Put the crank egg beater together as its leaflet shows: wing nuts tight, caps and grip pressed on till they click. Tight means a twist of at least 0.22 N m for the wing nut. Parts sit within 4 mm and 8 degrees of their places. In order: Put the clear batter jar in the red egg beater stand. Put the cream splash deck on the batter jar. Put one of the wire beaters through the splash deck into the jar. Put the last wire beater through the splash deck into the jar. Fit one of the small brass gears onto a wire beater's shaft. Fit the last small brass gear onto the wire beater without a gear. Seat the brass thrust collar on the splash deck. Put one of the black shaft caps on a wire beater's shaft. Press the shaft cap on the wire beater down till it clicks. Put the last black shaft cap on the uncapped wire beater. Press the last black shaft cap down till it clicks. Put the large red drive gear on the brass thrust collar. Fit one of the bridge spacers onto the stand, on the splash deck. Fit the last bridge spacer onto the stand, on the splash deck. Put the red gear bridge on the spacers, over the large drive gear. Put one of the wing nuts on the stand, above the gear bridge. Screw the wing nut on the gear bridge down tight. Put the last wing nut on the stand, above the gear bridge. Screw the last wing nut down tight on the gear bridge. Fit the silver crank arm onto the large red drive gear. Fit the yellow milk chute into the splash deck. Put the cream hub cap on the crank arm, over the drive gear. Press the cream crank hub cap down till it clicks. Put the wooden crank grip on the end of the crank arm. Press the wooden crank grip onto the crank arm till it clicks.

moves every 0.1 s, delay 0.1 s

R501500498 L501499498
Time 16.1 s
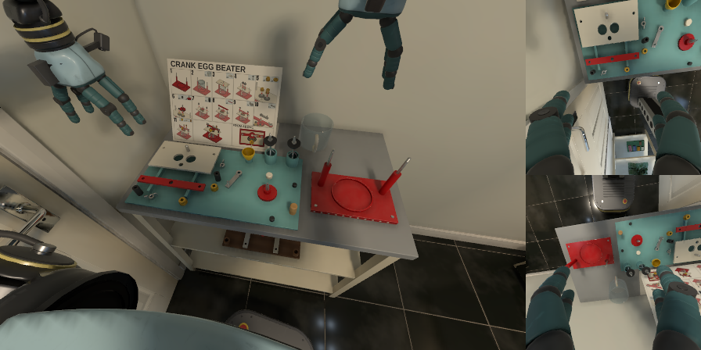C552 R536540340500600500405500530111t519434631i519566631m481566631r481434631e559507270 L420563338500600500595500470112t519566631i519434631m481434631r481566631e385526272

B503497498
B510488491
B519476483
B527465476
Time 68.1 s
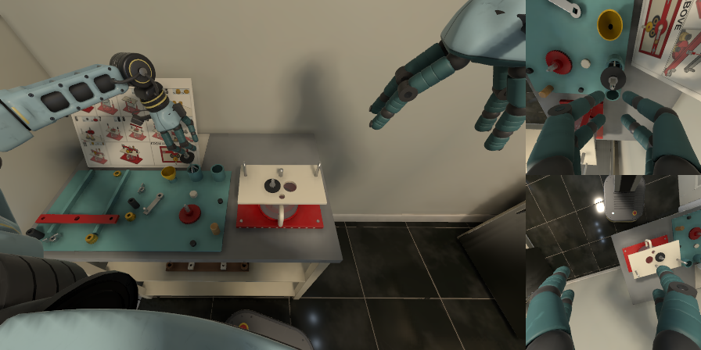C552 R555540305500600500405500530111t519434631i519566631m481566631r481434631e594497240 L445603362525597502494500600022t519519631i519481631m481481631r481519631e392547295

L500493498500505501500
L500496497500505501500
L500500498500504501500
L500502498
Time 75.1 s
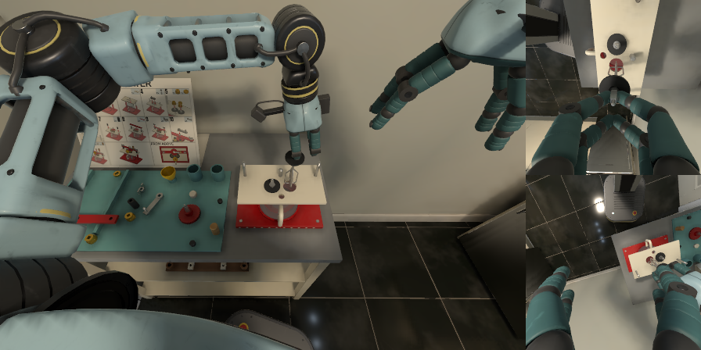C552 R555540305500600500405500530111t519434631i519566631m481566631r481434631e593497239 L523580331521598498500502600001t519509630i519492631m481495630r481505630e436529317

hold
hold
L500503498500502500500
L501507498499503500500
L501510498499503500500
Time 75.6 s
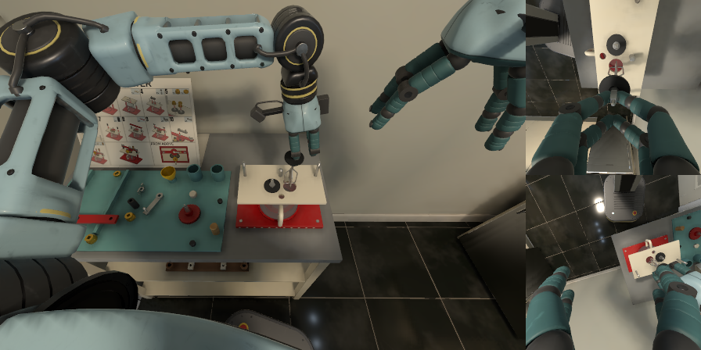C552 R555540305500600500405500530111t519434631i519566631m481566631r481434631e593497239 L522580331521598498501502600001t519509630i519492631m481495630r481505630e436529317

L501511499
L500516499
L500521499
L499525500
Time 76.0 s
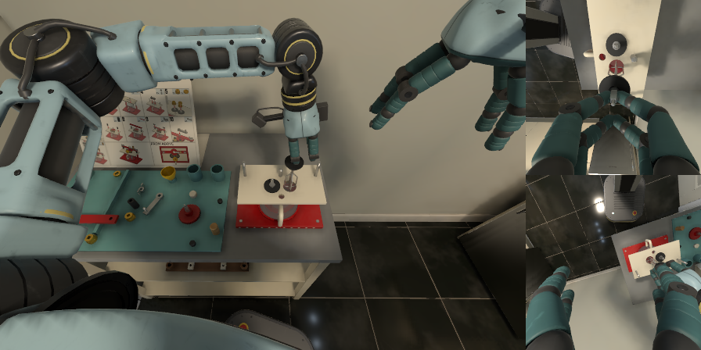C552 R555540305500600500405500530111t519434631i519566631m481566631r481434631e593497239 L523584331520598496503503600001t519509630i519492631m481495630r481505630e436531317

L499527500
L499527500
L499528500
L499528499
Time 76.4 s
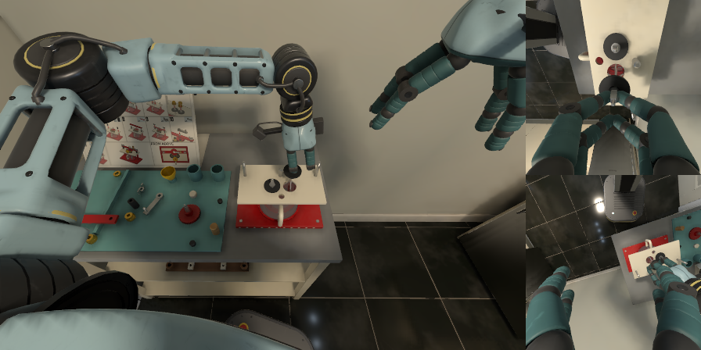C552 R555540305500600500405500530111t519434631i519566631m481566631r481434631e593497239 L523593331520598496503503600001t519509630i519492631m481495630r481505630e436535318

L499528499e502509502
L499528499
L499526500
L500521500
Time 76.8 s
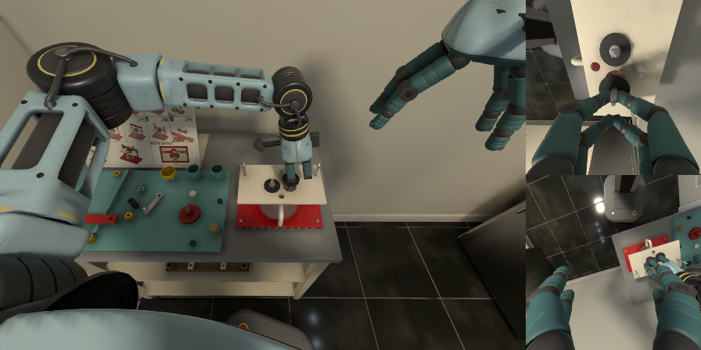C552 R555540305500600500405500530111t519434631i519566631m481566631r481434631e593497239 L523602332520598496503503600001t519509630i519492631m481495630r481505630e437538319

L500515499
L500510499
L499507499
L499505499
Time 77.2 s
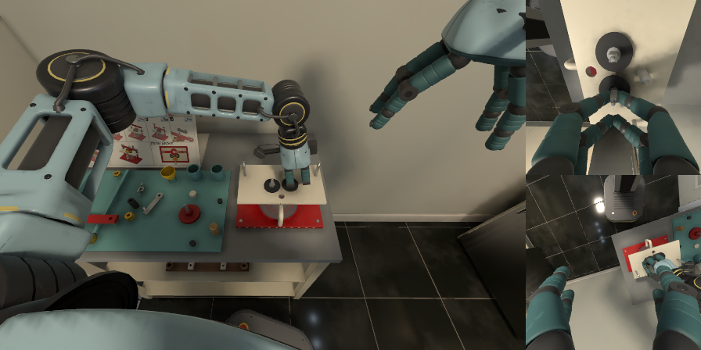C552 R555540305500600500405500530111t519434631i519566631m481566631r481434631e593497239 L523607332521598496503503600001t519509630i519492631m481495630r481505630e437540319

hold
hold
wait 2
Lt500490496i500517491m500514492r500485492
Lt501500500i500501500m500501500r500501500
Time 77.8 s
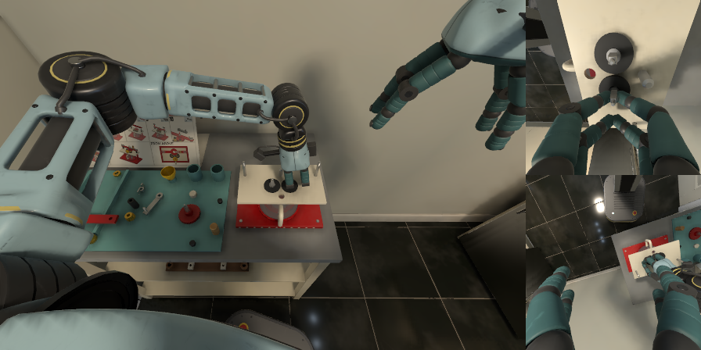C552 R555540305500600500405500530111t519434631i519566631m481566631r481434631e593497239 L523608332521598496503503600001t519509630i519492631m481495630r481505630e437540319

Lt500502500i500498500m500498500r500502500
Lt500504500i500496500m500496500r500504500
Lt499510500i500489499m500488500r500512500
Lt499517500i500483499m500483500r500517500
Lt499511500i500487499
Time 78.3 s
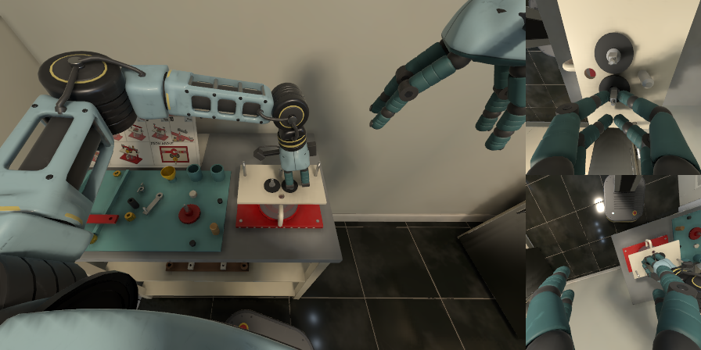C552 R555540305500600500405500530111t519434631i519566631m481566631r481434631e593497239 L523608332521598497503503600011t519515631i519487631m481490630r481510631e437540320

Li500492500m500490500
Li500498500
Lr500502500
hold
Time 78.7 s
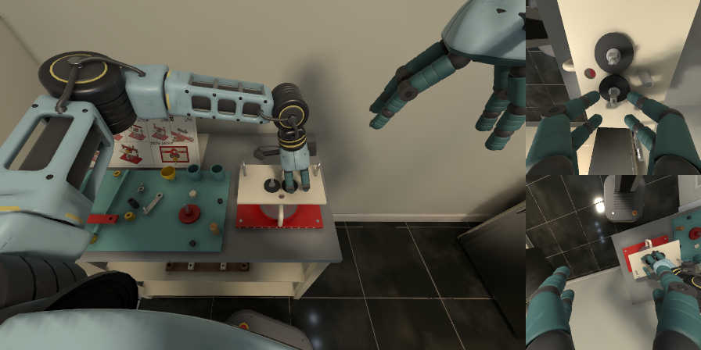C552 R555540305500600500405500530111t519434631i519566631m481566631r481434631e593497239 L523608332521598497503503600035t518526631i519474631m481476631r481524631e437540320

hold
L500495499
L500487499
L498475498500501500500
L493464498500502500500
L479462495500506500500
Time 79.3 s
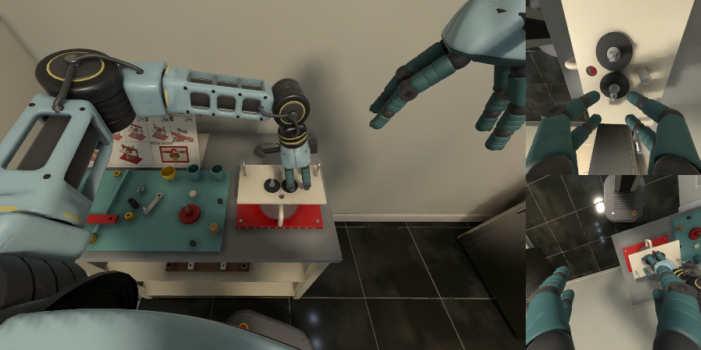C552 R555540305500600500405500530111t519434631i519566631m481566631r481434631e593497239 L523605332521598496503503600035t518526631i519474631m481475631r481525631e437539319

L457469490500512500500
L437480486500518500500
L424490484500522500500
L419496483500524500500
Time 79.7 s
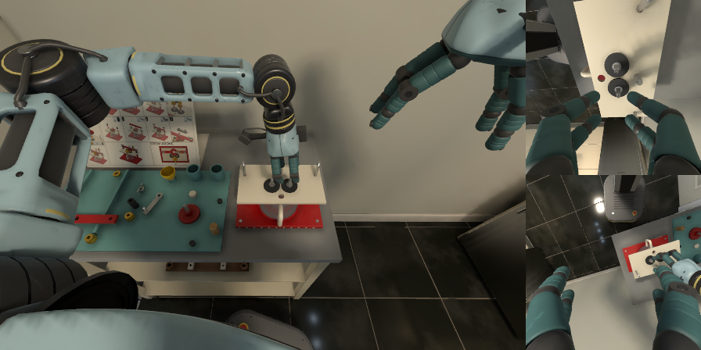C552 R555540305500600500405500530111t519434631i519566631m481566631r481434631e593497239 L515595330521598495510502599035t518526631i519474631m481475631r481525631e426536317

L418499482500525500500e431512464
L418500481499525500500e434512457
L418500480499525500500
L418500480499525500500
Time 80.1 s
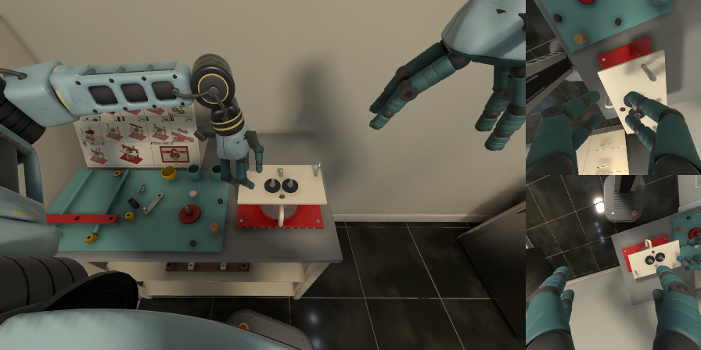C552 R555540305500600500405500530111t519434631i519566631m481566631r481434631e594497239 L488594325520598491538501593035t518526631i519475631m481475631r481525631e404540306

L418500480499525500500
L417500481499525501500
L417500481499525501500
L418501481499525501500
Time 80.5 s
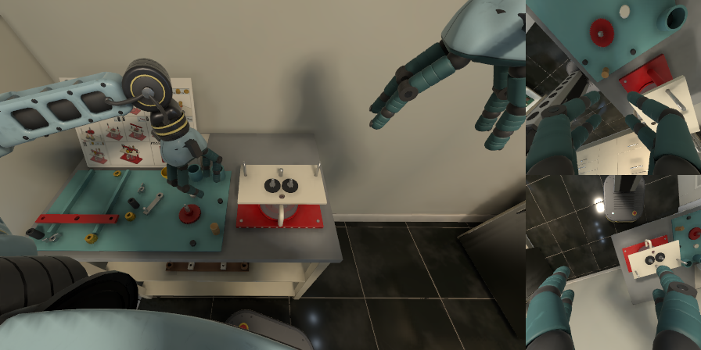C551 R555540305500600500405500530111t519434631i519566631m481566631r481434631e594497240 L462594319518597486561500580035t518526631i519475631m481475631r481525631e387546288

L419504480499525501500
L420511480499525501500
L421519481499524501500e489521441
L424528482499524501500e494515447
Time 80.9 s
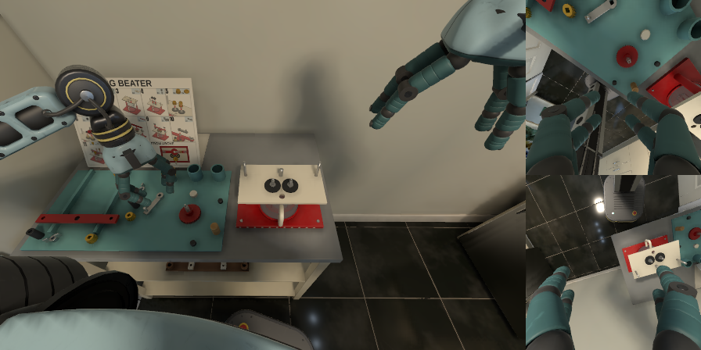C551 R555540305500600500405500530111t519434631i519566631m481566631r481434631e594497240 L437595314514597482579500561035t518526631i519475631m481475631r481525631e378553268

L427536482499523501500e497509450
L429542483499522501500e499503455
L430544483499521501500
L430545483500521501500
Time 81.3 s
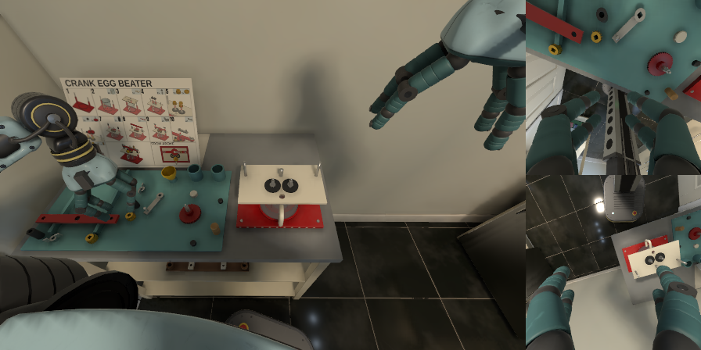C551 R555540305500600500405500530111t519434631i519566631m481566631r481434631e594497240 L414605309510597478592500540035t518526631i519475631m481475631r481525631e377557252

L431546483500521501500
L435544483500520501500e502497479
L441541485500518502500e502500487
L452536487500514502500
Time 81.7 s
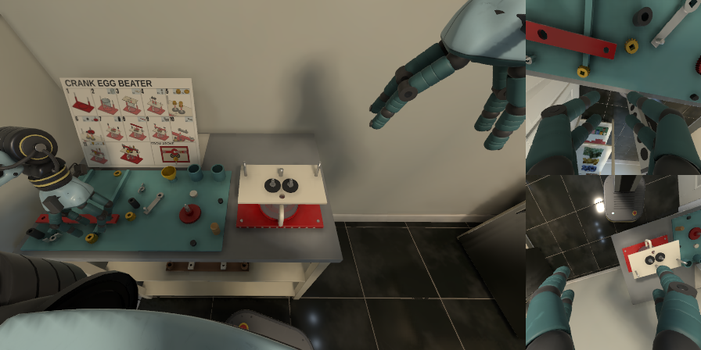C551 R555540305500600500405500530111t519434631i519566631m481566631r481434631e594497240 L395617305506597476598499522035t518526631i519475631m481475631r481525631e378557243

L465530490500510502500
L478522493500507501500
L488513496
hold
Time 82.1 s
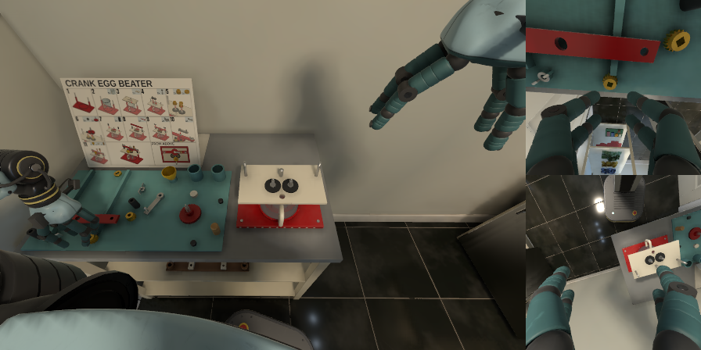C551 R555540305500600500405500530111t519434631i519566631m481566631r481434631e594497240 L380630302502597475600500507035t518526631i519475631m481475631r481525631e378557241

hold
hold
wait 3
L502499499
hold
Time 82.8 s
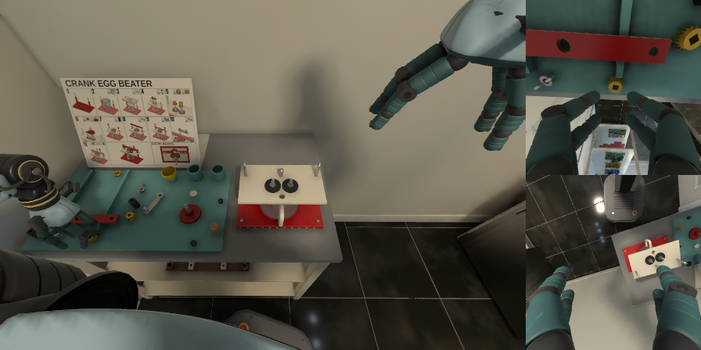C551 R555541305500600500405500530111t519434631i519566631m481566631r481434631e594497240 L378631301501597475600500505035t518526631i519475631m481475631r481525631e378557241

hold
hold
hold
L502506499
L502513499
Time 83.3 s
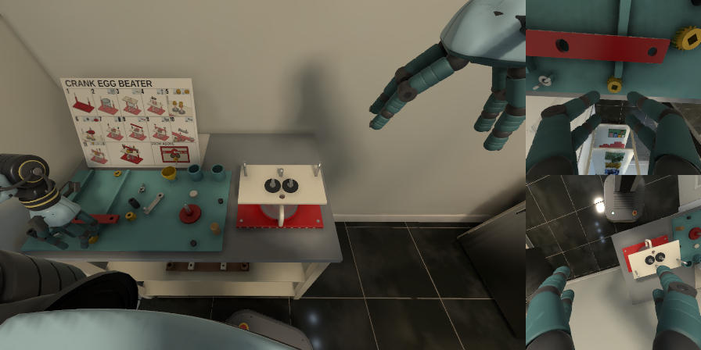C551 R555541305500600500405500530111t519434631i519566631m481566631r481434631e594497240 L379631301501597475600500505035t518526631i519475631m481475631r481525631e378557241

L502517499501499500500
L502517498
L501512498
L501507498
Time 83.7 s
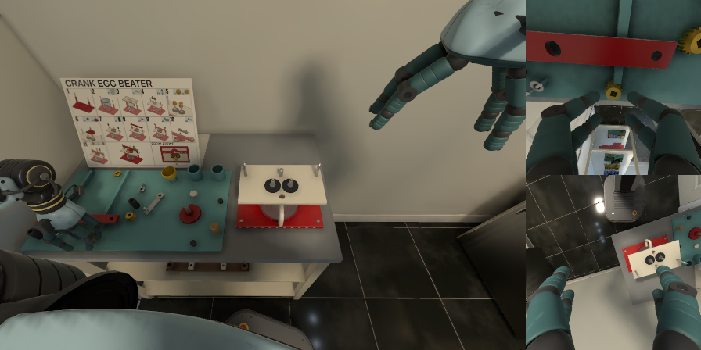C551 R555541305500600500405500530111t519434631i519566631m481566631r481434631e594497240 L379636301501597475600500506035t518526631i519475631m481475631r481525631e378557243

hold
hold
hold
Lt500495500i500505500m500505500r500495500
Lt500489500i500511500m500511500r500489500
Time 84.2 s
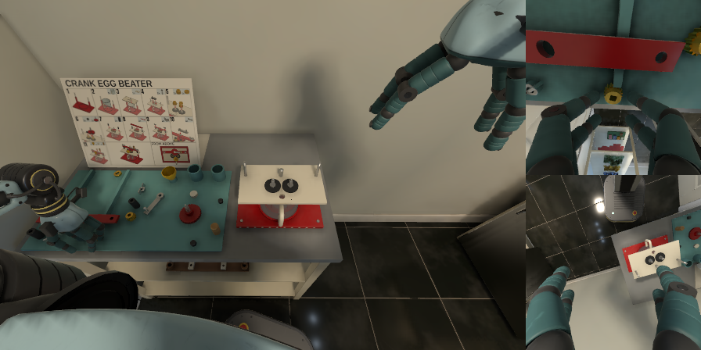C551 R555541305500600500405500530111t519434631i519566631m481566631r481434631e594497240 L379638301502597476600500506035t518526631i519475631m481475631r481525631e378557243

Lt500489500i500511500r500489500
Lt500499500i500502500m500502500r500498500
Lt500497499i500506498m500505498r500495498
Lt500496498i500508497m500505498r500495498
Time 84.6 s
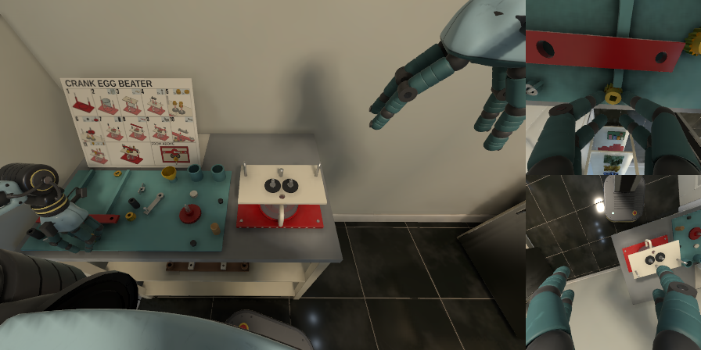C551 R555541305500600500405500530111t519434631i519566631m481566631r481434631e594497240 L379638301502597476600500506019t518517631i519482631m481484631r481516631e378557243

Lt500494498i500509497m500507498r500493498
L501496499e500502500
L501491499e501504497
L503483500
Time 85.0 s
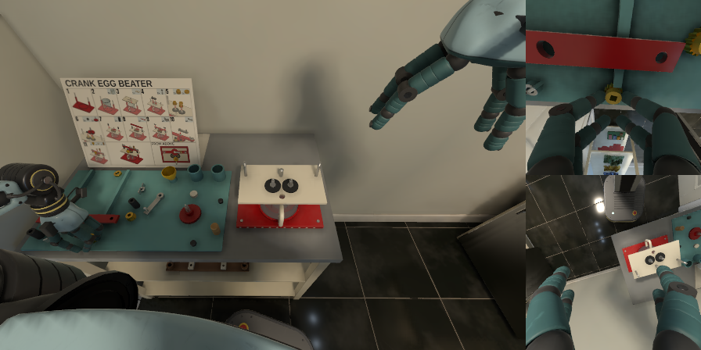C551 R555540305500600500405500530111t519434631i519566631m481566631r481434631e594497240 L379638301502597476600500506018t518517630i519483631m481489629r481511629e378557243

L508476501
L521472503
L537470506500498500500
L553471510e498500511
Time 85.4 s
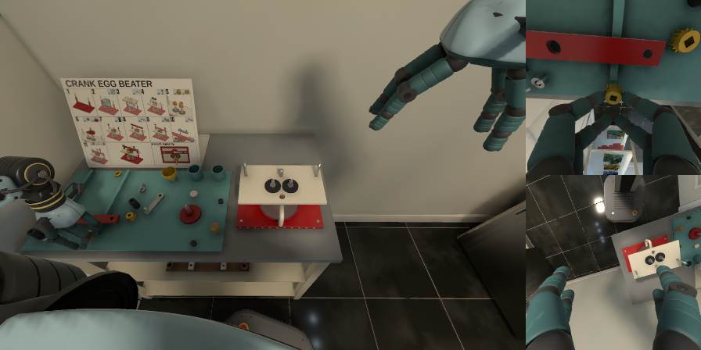C551 R555541305500600500405500530111t519434631i519566631m481566631r481434631e594497240 L382632302501597476600500506018t518517630i519483631m481490629r481510629e378557241

L565474512500497500500e498503522
L572477514500497500500
L576478514500496500500
L577479513500496499500
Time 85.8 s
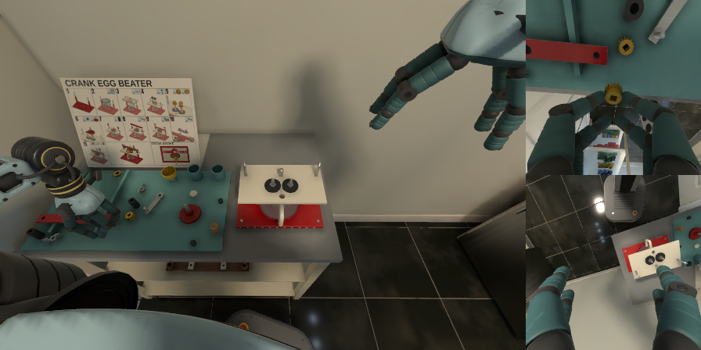C551 R555540305500600500405500530111t519434631i519566631m481566631r481434631e594497240 L399623306501597477600501508018t518517630i519483631m481490629r481510629e377557246

L578479513500496499500
L578480513500496499500
L578480513500496499500
L578480514500496499500
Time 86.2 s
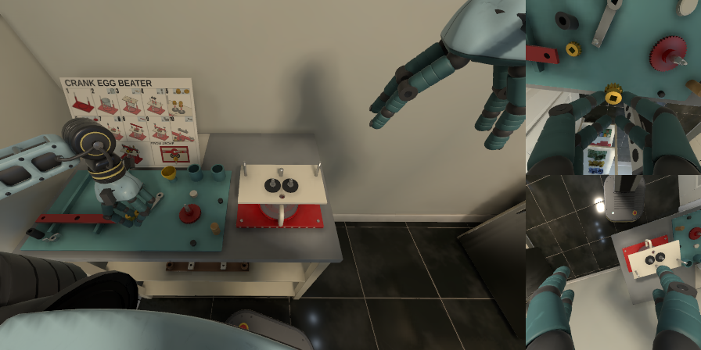C551 R555540305500600500405500530111t519434631i519566631m481566631r481434631e594497240 L423617311502597477599501512018t518517630i519483631m481490629r481510629e377555262

L578479514501496499500
L579479514501496498500e532483567
L579479513501496498500e539479566
L579479513500496499500
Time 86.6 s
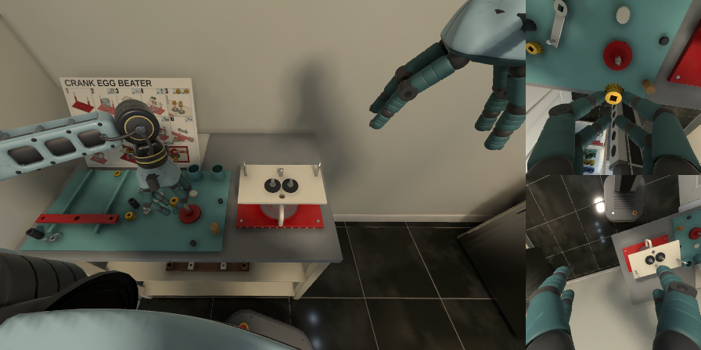C551 R555540305500600500405500530111t519434631i519566631m481566631r481434631e594497240 L447611316503597477599501516018t518517630i519483631m481490629r481510629e384551283

L578479513500496499500
L578479514501496499500
L578479514501496499500
L578480513501496499500
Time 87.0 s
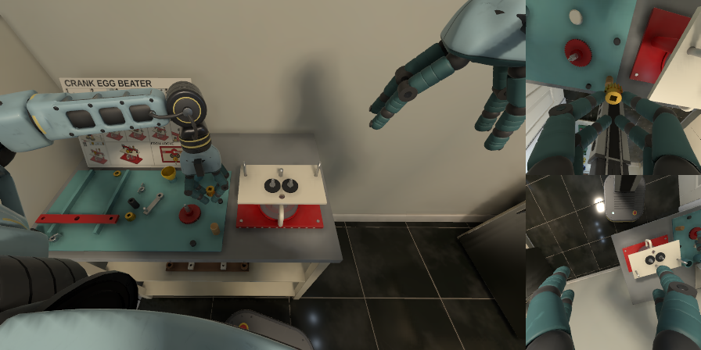C552 R555540305500600500405500530111t519434631i519566631m481566631r481434631e593497240 L470604320504597478598501520018t518517630i519483631m481490629r481510629e398544302

L577480513501496498500
L571483512501496498500e561486527
L563487510501496498500e556489520
L549493508
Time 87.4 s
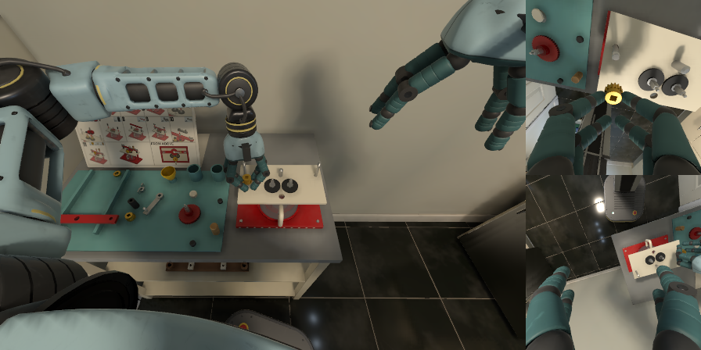C552 R555540305500600500405500530111t519434631i519566631m481566631r481434631e593497239 L491599324505597478597501523018t518517630i519483631m481490629r481510629e418539314

L534499505501498499500
L520501503
hold
hold
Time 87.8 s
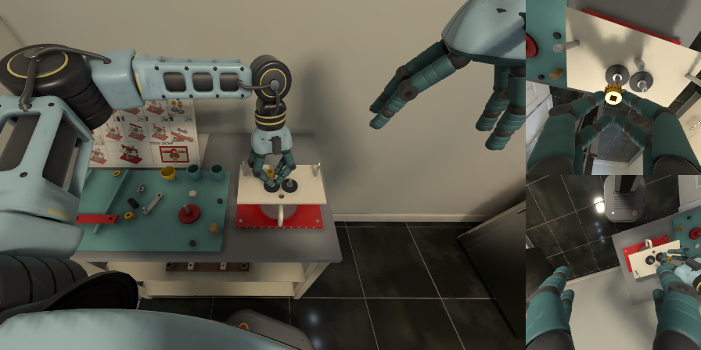C552 R555540305500600500405500530111t519434631i519566631m481566631r481434631e593496239 L506597327506597478597500526018t518517630i519483631m481490629r481510629e429538318

hold
hold
L500504499502498500500
L501508499503497500500
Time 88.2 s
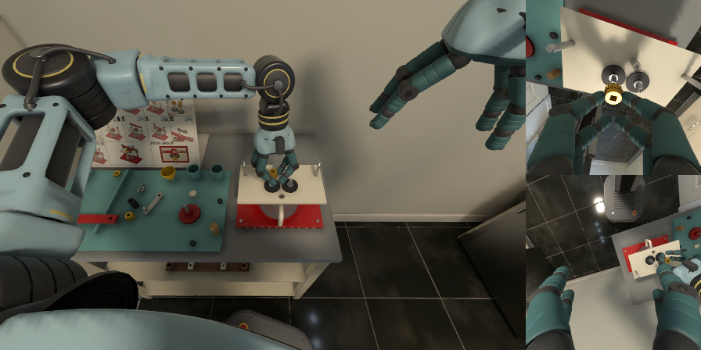C552 R555540305500600500405500530111t519434631i519566631m481566631r481434631e593497239 L507597327506598479597499526018t518517630i519483631m481490629r481510629e430538318

L501511499
L500511499
L500511499
L499511499
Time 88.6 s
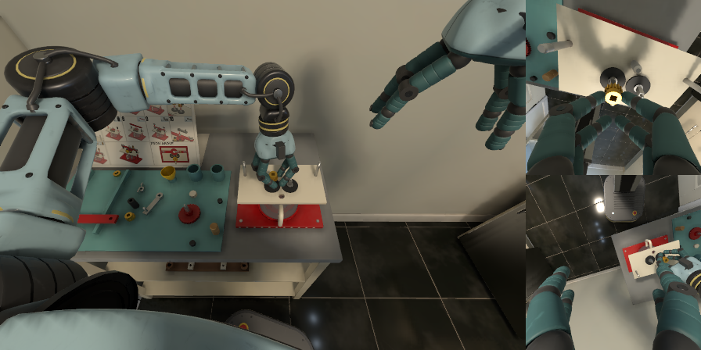C552 R555540305500600500405500530111t519434631i519566631m481566631r481434631e593497239 L508601328507598481596499529018t518517630i519483631m481490629r481510629e430538318

L499514499
L499517499
L500514499
hold
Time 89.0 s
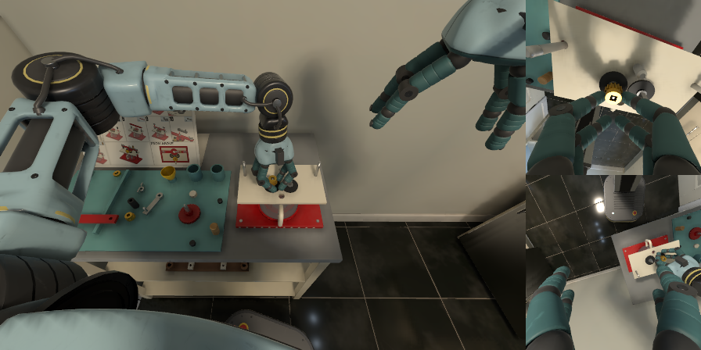C552 R555540305500600500405500530111t519434631i519566631m481566631r481434631e593497239 L507604328507598481596499529018t518517630i519483631m481490629r481510629e430540318

hold
hold
hold
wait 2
L499500499
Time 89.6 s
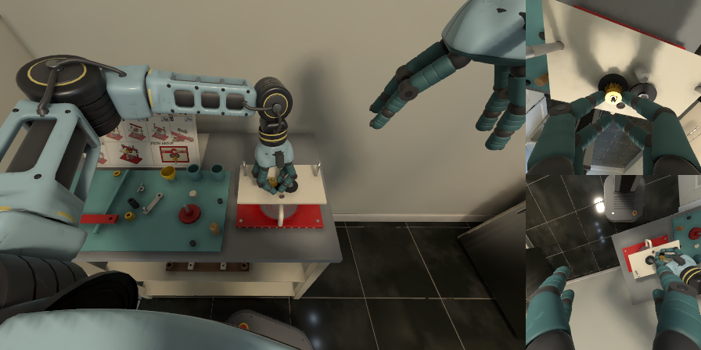C552 R555540305500600500405500530111t519434631i519566631m481566631r481434631e593497239 L507607328507598481596499529018t518517630i519483631m481490629r481510629e430541318

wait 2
Lt500498500i500504499
Lt500499500i500499500
Lt500502500i500498500m500498500r500502500
Lt500504500i500496500m500495500r500505500
Lt500505500i500496500
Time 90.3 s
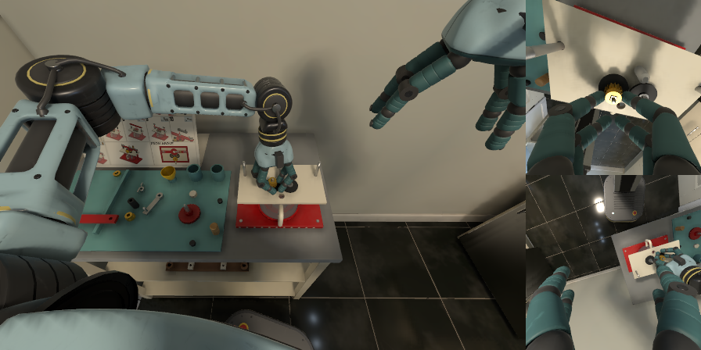C551 R555540305500600500405500530111t519434631i519566631m481566631r481434631e593497240 L507607328507598481596499529020t518518631i519481631m481490629r481510629e430541318

Lt500503500i500497500m500493501r500507501
Lm500493501r500507501
Li500499500m500493502r500507502
Lt500501500
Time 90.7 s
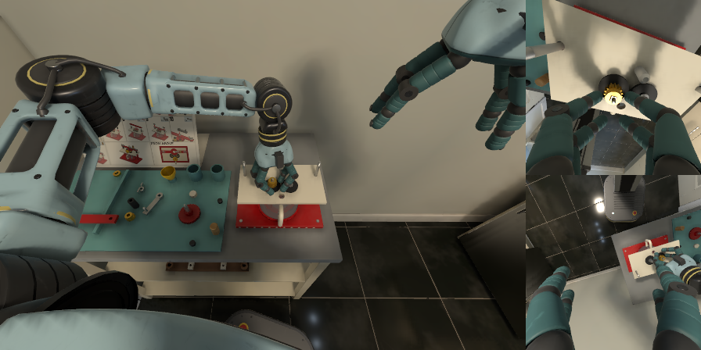C552 R555540305500600500405500530111t519434631i519566631m481566631r481434631e593497239 L507607328507598481596499529028t518522631i519478631m481483629r481517629e430541318

L499499499m500496501r500504501
L499495499
L499487499
L495478498
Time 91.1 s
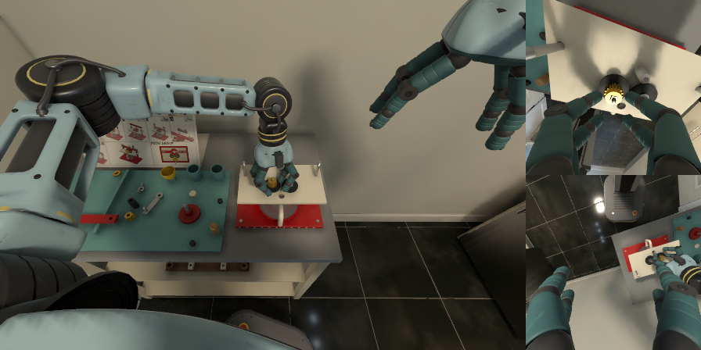C552 R555540305500600500405500530111t519434631i519566631m481566631r481434631e593497239 L507607328507598481596499529029t518523631i519478631m481478631r481522631e430541318

L487470498501498501500
L471471497502495501500
L451478495502491501500
L435486494503487502500
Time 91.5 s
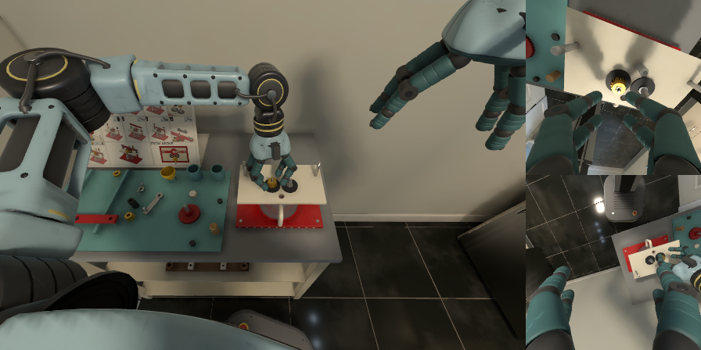C552 R555540305500600500405500530111t519434631i519566631m481566631r481434631e593497239 L505600327507598482596499529029t518523631i519478631m481477631r481522631e426538317

L424493493503486502500e431502465
L419497492503485503500
L418499491503485503500
L419500491503484503500
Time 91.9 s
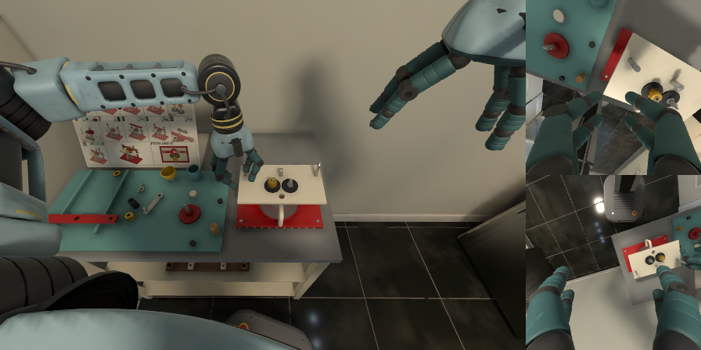C552 R555540305500600500405500530111t519434631i519566631m481566631r481434631e594497239 L483596326508599488590498543029t518523631i519477631m481477631r481523631e406538307

L419500491503484504500
L419503492503484504500
L419508492503485504500
L422517492502485504500
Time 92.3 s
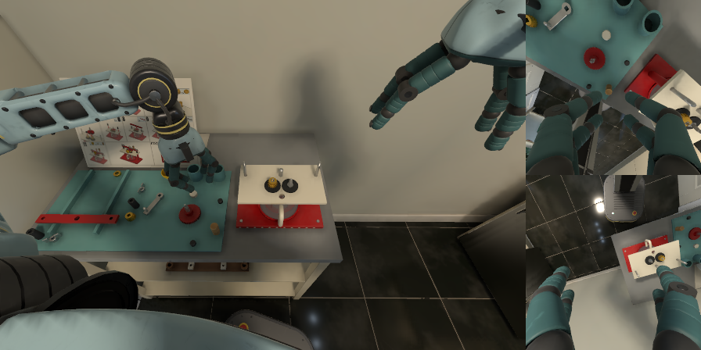C551 R555540305500600500405500530111t519434631i519566631m481566631r481434631e594497240 L457596324508599493581498558029t518523631i519477631m481477631r481523631e388545289

L425527492502486505500
L430537492502487505500e483525440
L434546492502487505500e489522445
L437551493502488504500e494517452
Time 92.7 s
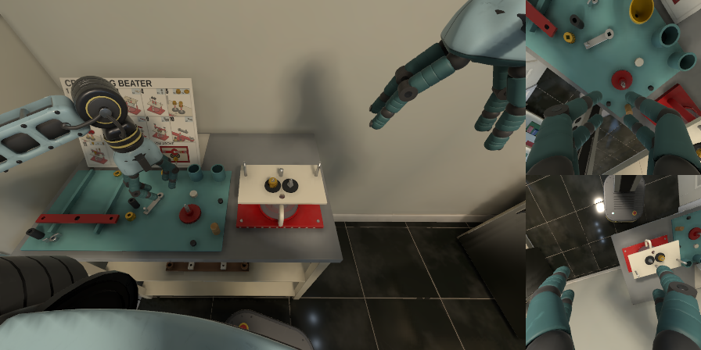C551 R555540305500600500405500530111t519434631i519566631m481566631r481434631e594497240 L434603323505600496571499570029t518523631i519477631m481477631r481523631e379554269

L439554493502488504500e497512458
L443552493502489504500e499509465
L449548493502491504500
L459541494502493504500
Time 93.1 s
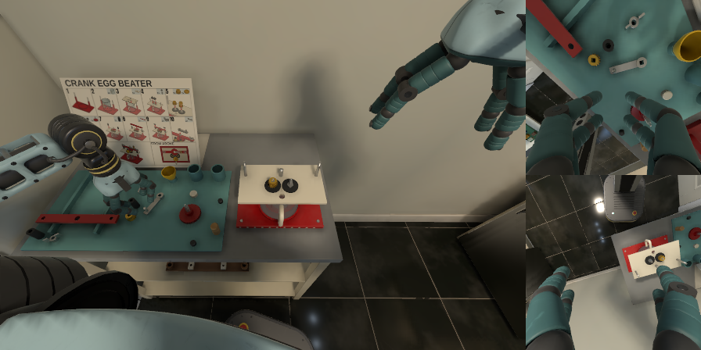C551 R555540305500600500405500530111t519434631i519566631m481566631r481434631e594497240 L417617322503600498563499578029t518523631i519477631m481477631r481523631e377559255

L470533496502495503500
L481524497
L491513498501498501500
L496506498
